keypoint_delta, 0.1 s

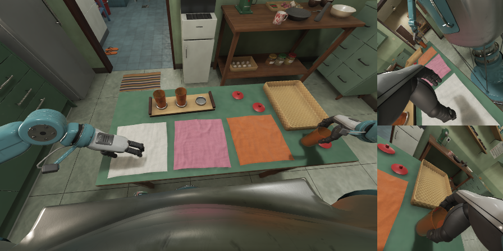R 550 465 234, 0 100 0, 43 0 90, 51, tips 15 12 124, 21 78 125, 4 78 125. L -222 444 141, 0 100 1, -100 0 -10, 75, tips 15 -1 124, 21 -91 125, 4 -92 125. Base. Camera 1347, 0 86 51, 100 0 0

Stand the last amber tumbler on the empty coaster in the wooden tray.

R498477501506500513494500487t501512499i499492499m500495499 L500500500495500499504500500t500500500i500501500m500500500 B500500500
